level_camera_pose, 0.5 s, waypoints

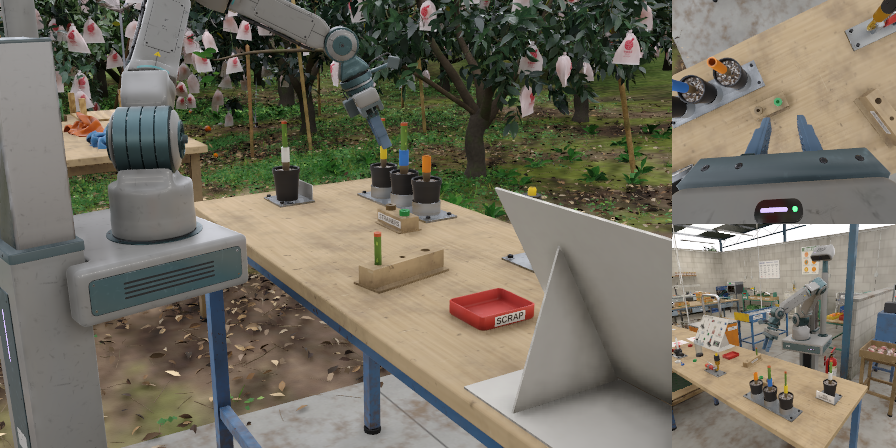R 95 272 1613, 39 92 5, 13 0 -99, 36. Base. Camera 480, -1 27 96, 100 2 0
R524568653539592505513500401036 B500500500

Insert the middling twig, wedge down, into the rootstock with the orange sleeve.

R517579607537593500500500400036
